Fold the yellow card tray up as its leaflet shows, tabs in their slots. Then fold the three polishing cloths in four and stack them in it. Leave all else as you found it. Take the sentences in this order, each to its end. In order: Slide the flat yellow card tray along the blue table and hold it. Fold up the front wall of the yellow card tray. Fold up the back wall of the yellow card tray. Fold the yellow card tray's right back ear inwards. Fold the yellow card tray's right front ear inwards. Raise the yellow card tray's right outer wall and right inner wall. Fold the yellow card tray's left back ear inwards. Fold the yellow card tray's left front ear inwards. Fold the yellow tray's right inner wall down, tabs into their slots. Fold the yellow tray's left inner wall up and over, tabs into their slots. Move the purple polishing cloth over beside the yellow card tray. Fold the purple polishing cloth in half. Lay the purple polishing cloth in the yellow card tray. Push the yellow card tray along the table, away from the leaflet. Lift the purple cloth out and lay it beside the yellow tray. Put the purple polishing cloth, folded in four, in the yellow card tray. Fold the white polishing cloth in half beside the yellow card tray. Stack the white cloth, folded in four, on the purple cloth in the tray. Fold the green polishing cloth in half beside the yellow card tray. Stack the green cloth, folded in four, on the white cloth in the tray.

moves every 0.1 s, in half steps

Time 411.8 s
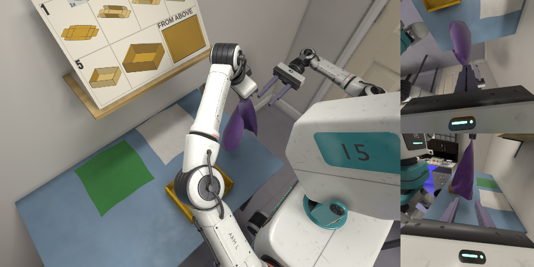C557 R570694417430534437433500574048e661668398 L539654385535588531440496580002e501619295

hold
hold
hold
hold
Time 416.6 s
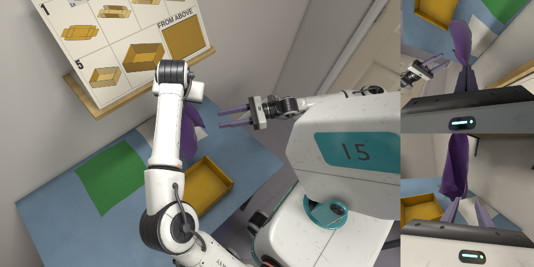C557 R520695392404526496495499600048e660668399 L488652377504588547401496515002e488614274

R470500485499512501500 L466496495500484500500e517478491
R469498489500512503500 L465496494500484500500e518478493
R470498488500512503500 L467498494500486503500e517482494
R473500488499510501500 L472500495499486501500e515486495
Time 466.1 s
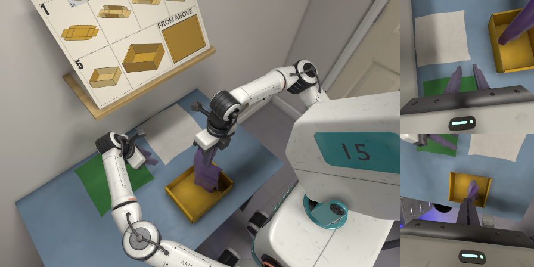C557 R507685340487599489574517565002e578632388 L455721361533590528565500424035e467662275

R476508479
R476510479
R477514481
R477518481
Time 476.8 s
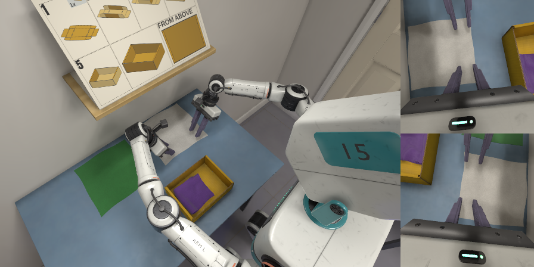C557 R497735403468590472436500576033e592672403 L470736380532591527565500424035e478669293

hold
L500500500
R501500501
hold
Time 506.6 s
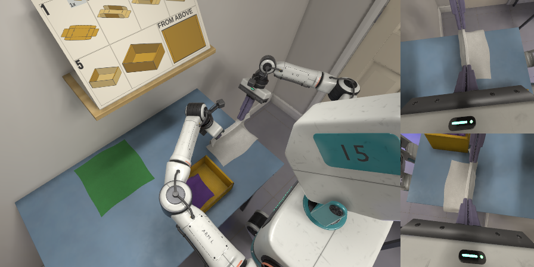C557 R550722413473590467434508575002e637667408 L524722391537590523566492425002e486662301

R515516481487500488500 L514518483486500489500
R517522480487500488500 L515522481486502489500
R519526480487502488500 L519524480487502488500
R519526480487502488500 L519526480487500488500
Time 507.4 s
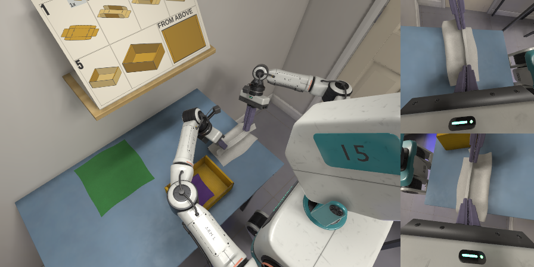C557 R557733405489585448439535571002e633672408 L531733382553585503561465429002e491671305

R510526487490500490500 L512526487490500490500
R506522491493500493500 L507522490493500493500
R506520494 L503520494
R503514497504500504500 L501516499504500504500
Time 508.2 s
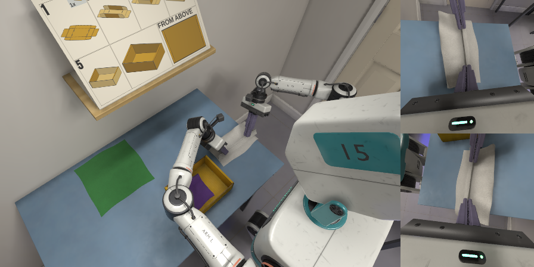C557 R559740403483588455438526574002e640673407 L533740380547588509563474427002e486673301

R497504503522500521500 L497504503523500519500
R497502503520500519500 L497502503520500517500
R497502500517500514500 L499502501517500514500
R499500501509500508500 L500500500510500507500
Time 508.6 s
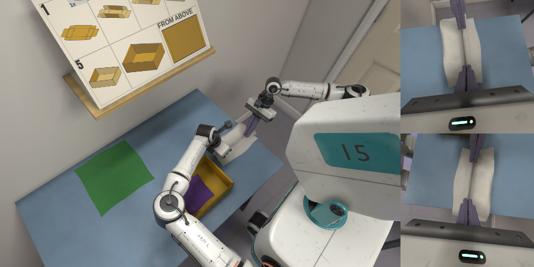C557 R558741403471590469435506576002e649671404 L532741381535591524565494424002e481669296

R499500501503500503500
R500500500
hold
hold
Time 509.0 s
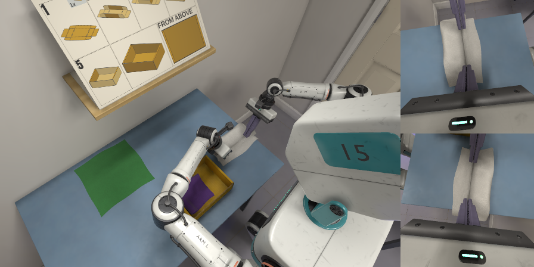C557 R558741403470591470435504576002e650671403 L532741381535590525565496424002e480669295

L500500500501500501500
hold
R501502501
hold
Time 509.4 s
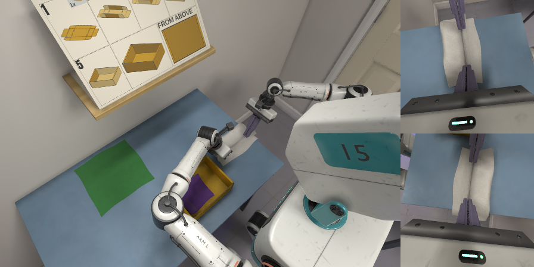C557 R558741403470590470435504576002e650671403 L532741381534590525565496424002e480668295

hold
hold
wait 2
R503500497503500503510 L503502497501500501510
R506500494504498504518 L506502494503500503518
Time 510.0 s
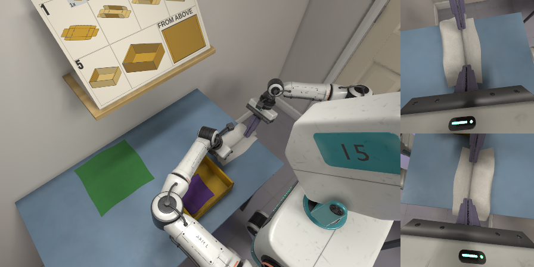C557 R559741403469590471435502576002e651671403 L533741380534591526565497424002e480668295

R508500491504498504500 L507502493503500503500
R507502490504500501528 L508500491503500503528
R507502490 L507500490
R507500493500500500514 L506500491
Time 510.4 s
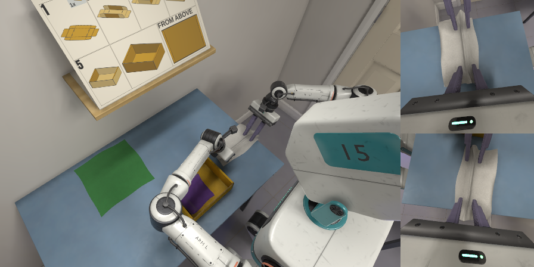C557 R560741401468591473435500576032e654671402 L534741378532591527565500424030e479667294

R506498494 L506500494
L503498497
R501498499
L500498500500500500503
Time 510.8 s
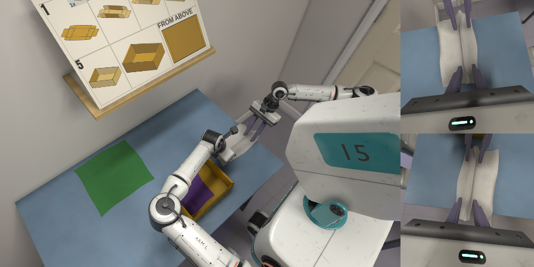C557 R561741400468591473435500576032e655670401 L535741378532591527565500424030e479667294

hold
hold
hold
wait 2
R500490500 L500490500
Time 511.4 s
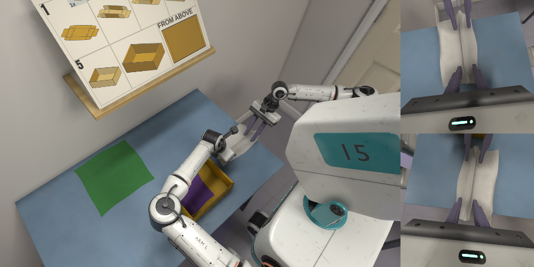C557 R561741400468591473435500576032e655670401 L535741378532591527565500424033e479667294

R500478503497502500503 L500478500
R506470508491508497500 L497458500
R512470514484514496504 L492444500501500501503
R513472515482516496500 L486440500
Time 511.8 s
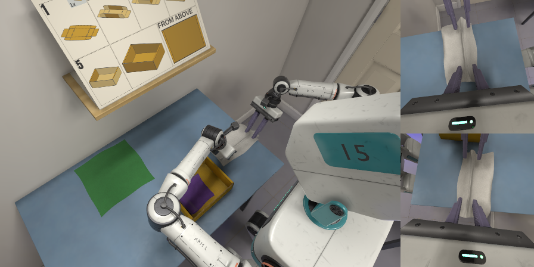C557 R562735402468589469439506579032e656669401 L534732378532591528565501424033e478663293

R513478515482516496505 L480446498500498500505
R513484515482516496500 L467456496499490499500
R512488514480516495500 L456464494500482500503
R512494514481516493500 L449472492500476500500
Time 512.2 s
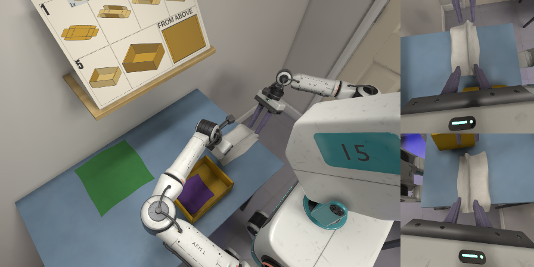C557 R565731405466585460450520584037e656669401 L527722377530591530571501429041e475657288

R512498514481516493503 L442480491500472500504
R510500515480516495500 L436486488500470500500e479476461
R509500514482516496500 L433486488501472499503e479478458
R510498513483516495500 L432488487501472499500e479490458
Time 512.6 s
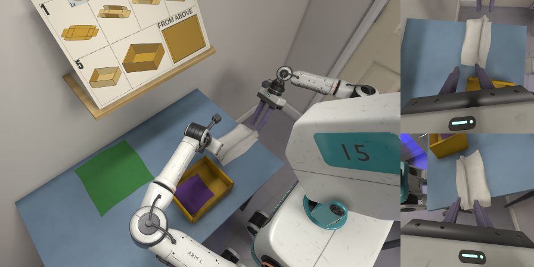C557 R567731409464580452461534586040e655670401 L513718375523590537584501446048e471653280

R512498514483516495500 L435492484501472501505
R512500514480516495500 L436494483501472501500
R512500514480516495504 L437498481500470500506
R509500514482516496500e494498503 L439500480500470500500
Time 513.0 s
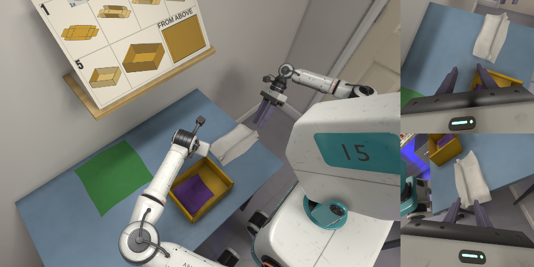C557 R570730412461574445474548584040e654671401 L499717371514590542594501466059e467651271

R507502513483516495505 L442502477500472500505
R507504513483518495500 L443504476500472500500
R507508510480518495500 L443506476500472500506
R506508508480516495500 L444506474501472501500
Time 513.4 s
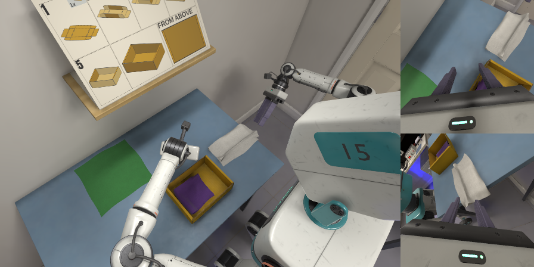C557 R572731414456567441486560579045e653671402 L486717366505590544599501488070e464650263

R504510507482516496504 L444508474501472501506
R502512507483516495500 L444506474500470500500
R502512507481516493500 L444506474500470500505
R502514507480516495500 L444508474500472500500
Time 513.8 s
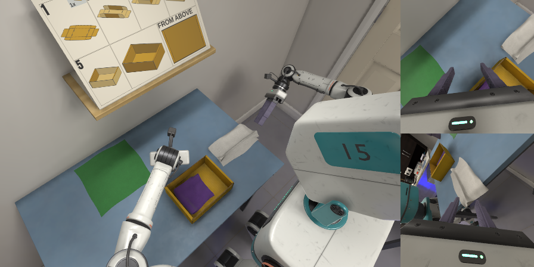C557 R572734416451560437498572570049e652673402 L474719360494589545599501510081e463650256

R502514507482516496503 L444508474500472500506e497498472
R501514504482516496500 L444508474501470501500e498496476
R500514506482516496500 L444510474501472501506e498500479
R502514507483516495500 L443514476501474499500e497506480
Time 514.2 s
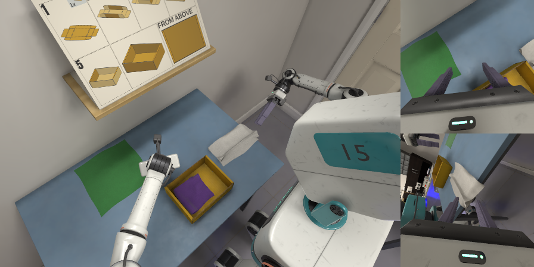C557 R573737417445552435509581558052e650676403 L462721354485589544595501531093e462650251

R502514507481516493504 L442520477500474500507e497508486
R502514507480518495500 L440524478500476500500e498506490
R500514506482518496500 L443526481501478501507e498508490
R500514506482516496500 L443528481501478501500e497516492
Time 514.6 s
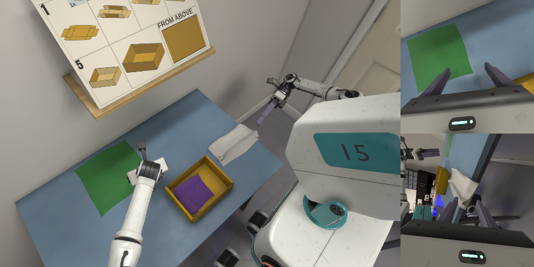C557 R573740419438545436519588544056e649679402 L449726350477588541588500548107e462652248

R500512508482516496503 L446528481500478500505e497516497
R502512507483514495500 L450528485500480500500e499510501
R501510504486512495500 L456524488501482501503e499512501
R501510504489510497500 L462522488500486500500e499512501
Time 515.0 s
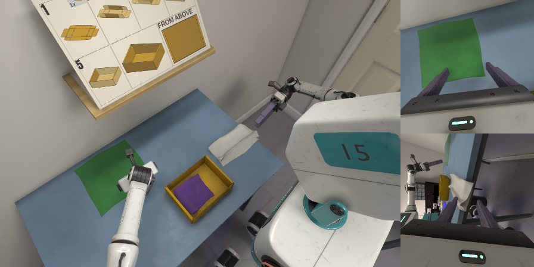C557 R573742420433539437526592530059e648682402 L438732346471588537579500561115e461655248

R499508504491508497500 L466518489500490500500
R500506503 L481512493
L494504497
hold
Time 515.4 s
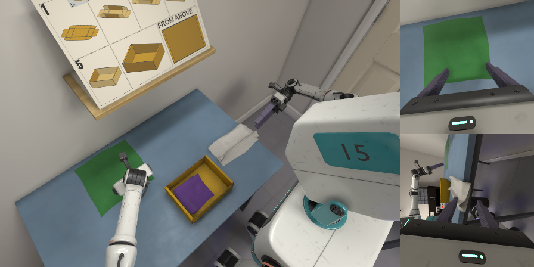C557 R573743421431538438528593525059e647683402 L433735345470588536576500565115e461657248

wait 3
L501498501
hold
L501500501
hold
hold
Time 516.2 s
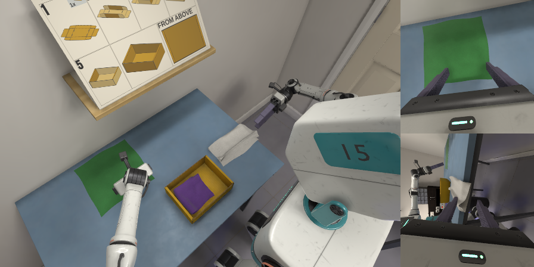C557 R573743421431538438528593525059e647683402 L433734345470588536576500565115e461657248

R494502494499500501500
R488502489496500504500
R484504485494500506500
R483504483494500506503
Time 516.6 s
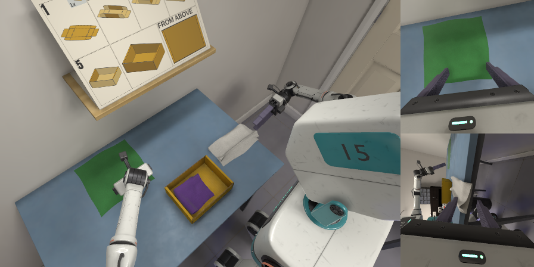C557 R571744418430534437525594522059e647684402 L433734345470588536576500565115e461657248

R480504481493500507500
R477504481493500507500
R476502479494502506500
R478502479
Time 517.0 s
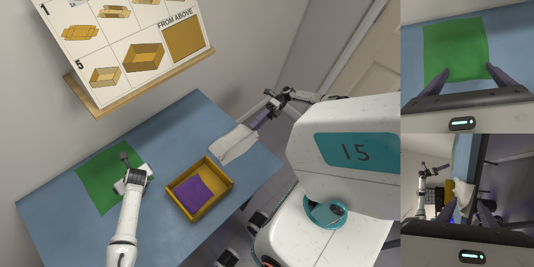C557 R566745414428528436521596518062e646686402 L433734345470588536576500565115e461657248

R481500482497500503500
R481500485e494498503
R483500486499500501500
R488500489
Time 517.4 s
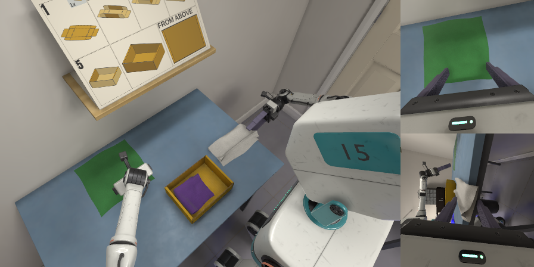C557 R562745410428526436519597517062e646686402 L433734345470588536576500565115e461657248

R494500494
R499500499
hold
hold
R501496501500500500497
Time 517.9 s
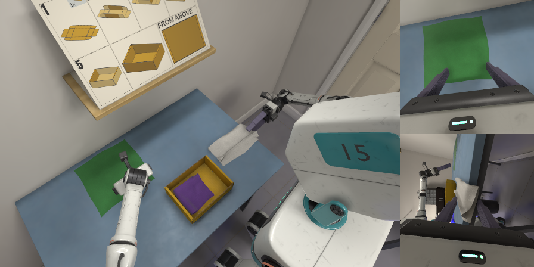C557 R561745410428526436519597517062e646686402 L433734345470588536576500565115e461657248

R503492503500498500494
R506490506
R507492507501500501494
R507492507
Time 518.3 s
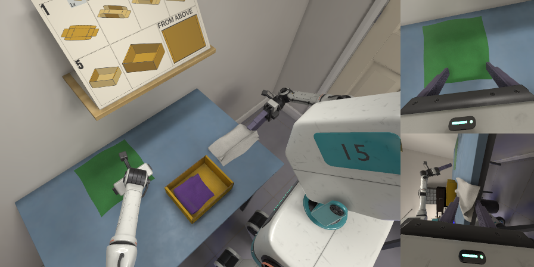C557 R563743411428526436519597518050e646685402 L433734345470588536576500565115e461657248

R507492507500500500493
R507492507
R506492506500500500492
R504492504
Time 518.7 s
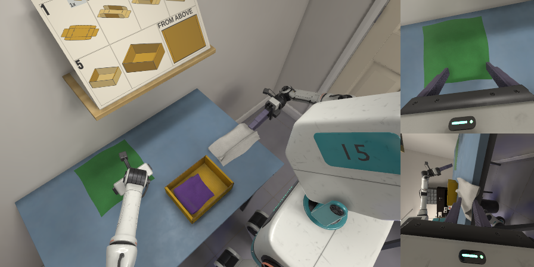C557 R564741412428526436519597518035e647684402 L433734345470588536576500565115e461657248

R504494504500500500492
R503496503
R501498501
R501498501
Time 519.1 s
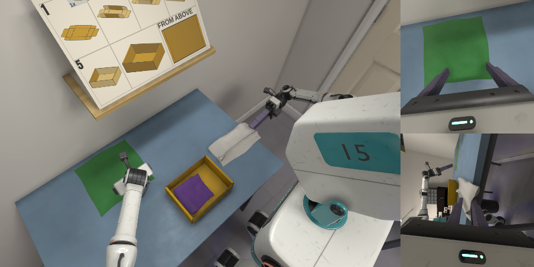C557 R564740413428526436519597518027e647684402 L433734345470588536576500565115e461657248

hold
hold
hold
R499504499500500500492
R497506497
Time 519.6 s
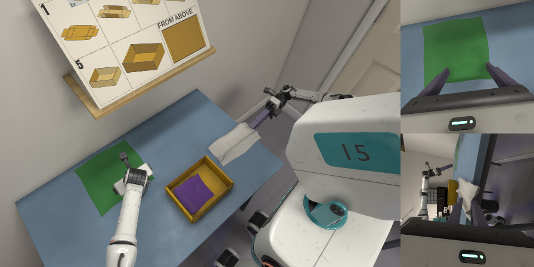C557 R564740413428526436519597518027e647684402 L433734345470588536576500565115e461657248

R499508499
R500508497
R501508499499500499492
R500506500
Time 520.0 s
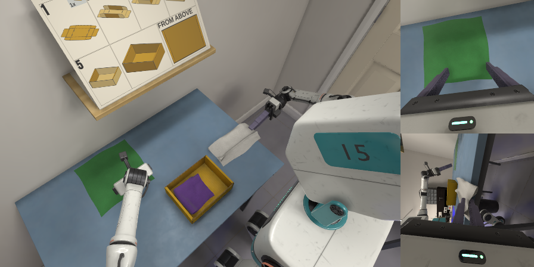C557 R565742413428526435520597517014e647685402 L433734345470588536576500565115e461657248

R500504500500500500494
hold
R501500501500500500497
hold
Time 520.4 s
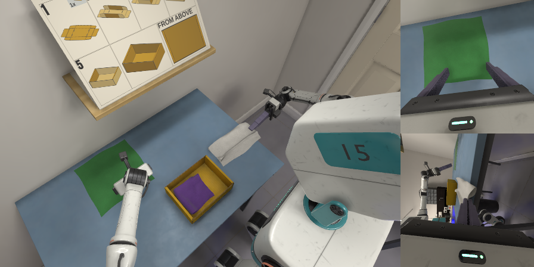C557 R565742413428526435519597517002e646685402 L433734345470588536576500565115e461657248

hold
hold
R497494500501500499497
R496484499504500496500
R497474497507500493500
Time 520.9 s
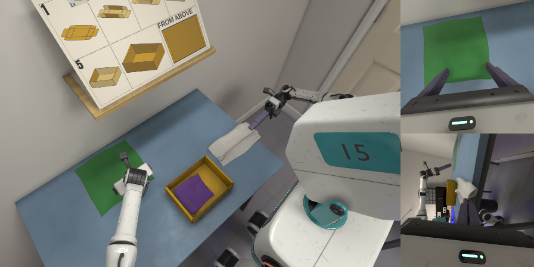C557 R564740413429529436522596519002e648684402 L433734345470588536576500565115e461657248

R496466496510500490500
R493456493512500487500
R491450492514500486500
R488448489514500486500
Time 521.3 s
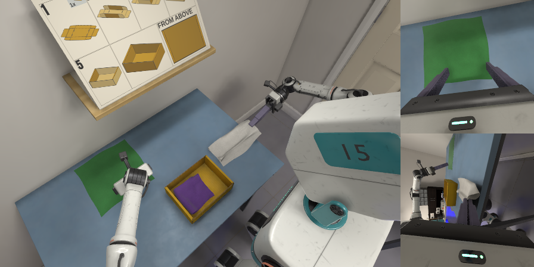C557 R562730411432542440531591528002e655675401 L433734345470588536576500565115e461657248

R486448486512500484500
R484448485512500484500
R483450481514500486500
R481452479514500486500
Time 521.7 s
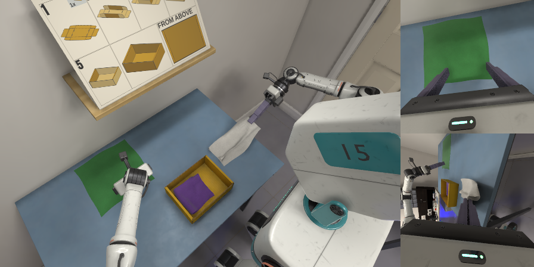C557 R559719407438556445541583537002e659670399 L433734345470588536576500565115e461657248

R480454478514500486500
R480454478512500484500
R478454476511500486500
R478456476511500488500
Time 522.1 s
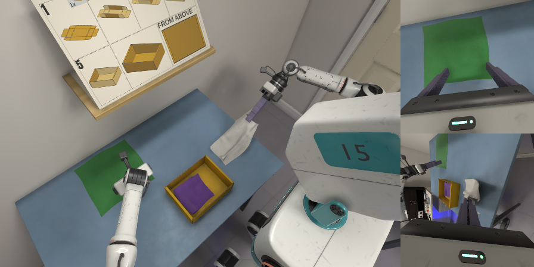C557 R554709402444567451550574545002e658667400 L433734345470588536576500565115e461657248

R478458474511500488500
R477460472510500487500
R477458472510500487500e469480515 Le500502500
R477460472510498490500
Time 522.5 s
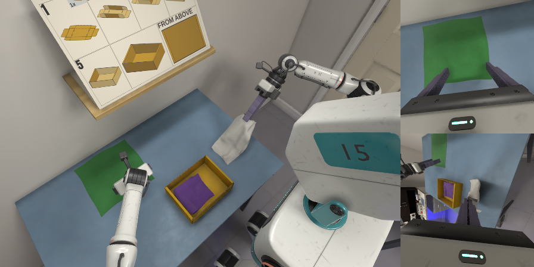C557 R549700396451576457557565550002e653664402 L433734345470588536576500565115e461657248

R477460469510498490500
R477460469508500489500
R478460471511500488500
R478460471510500490500
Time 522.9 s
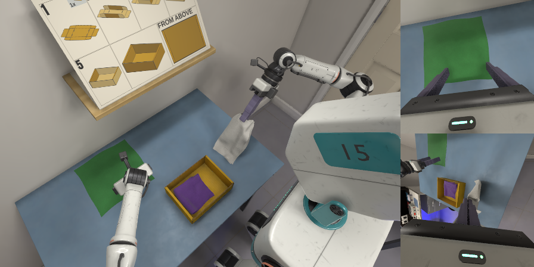C557 R544691389458583463562556555002e644659405 L433734345470588536576500565115e461657248

R478458471510500490500
R478458471508500489500
R480458469508500489500
R482458469510500490500
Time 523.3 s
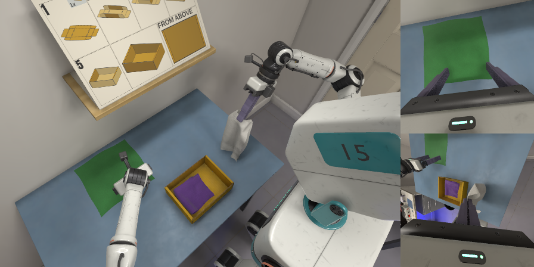C557 R539682383465588469566547559002e633653407 L433734345470588536576500565115e461657248

R481460468510500490500
R478462468510500490500
R477462466508500491500
R478464465508500491500e450456488
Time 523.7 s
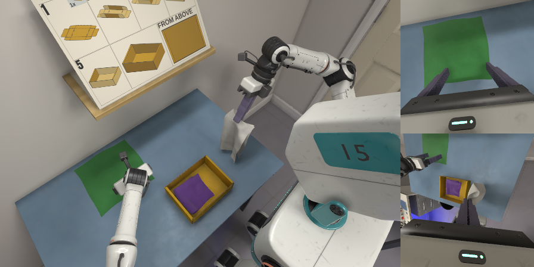C557 R535673375472593475569538561002e621644407 L433734345470588536576500565115e461657248

R478464465507500493500e452454484
R475466465507500493500
R475470462507500493500
R474474461506500494500
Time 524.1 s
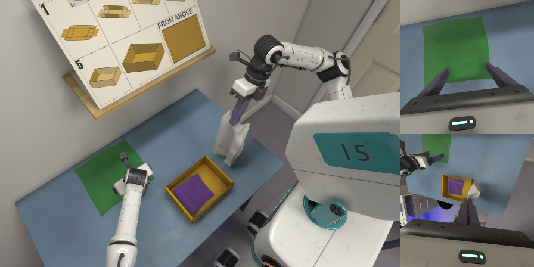C557 R529666367477595480571530563002e610635403 L433734345470588536576500565115e461657248

R474480458506500494500
R472486454506500491500
R472490454507500493500
R472496454507500493500
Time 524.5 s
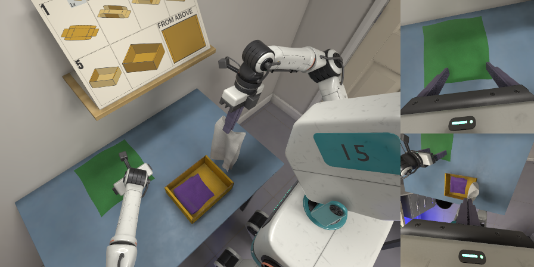C557 R523663357483597485573523565002e599629397 L433734345470588536576500565115e461657248

R474504455506502494500
R475520462504500496500
R480532472503500497500
R490540485
